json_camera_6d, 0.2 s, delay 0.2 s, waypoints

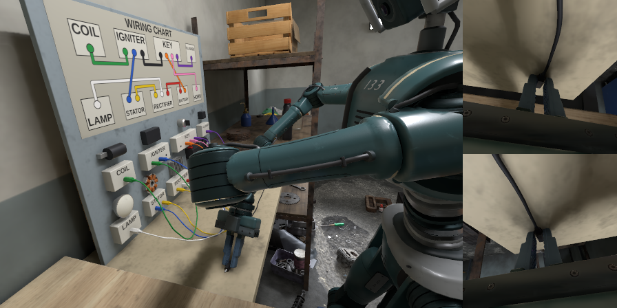R 180 82 1135, 23 59 77, -95 -3 31, 13. L -3 277 598, -22 95 -21, 88 10 -46, 13. Base. Camera 471, -6 -94 -32
{"right": {"position": [0.180, 0.082, 1.135], "rotation": [-0.209, 0.806, -0.553, -0.950, -0.032, 0.311], "gripper": 0.013}, "left": {"position": [-0.003, 0.277, 0.598], "rotation": [0.415, 0.287, 0.863, 0.882, 0.104, -0.459], "gripper": 0.013}, "base": [0.000, 0.000, 0.000]}

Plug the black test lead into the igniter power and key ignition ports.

{"right": {"position": [0.166, 0.055, 1.114], "rotation": [-0.205, 0.806, -0.555, -0.951, -0.030, 0.307], "gripper": 0.000}, "left": {"position": [-0.009, 0.246, 0.599], "rotation": [0.423, 0.284, 0.860, 0.877, 0.109, -0.467], "gripper": 0.000}, "base": [0.001, 0.000, 0.000]}
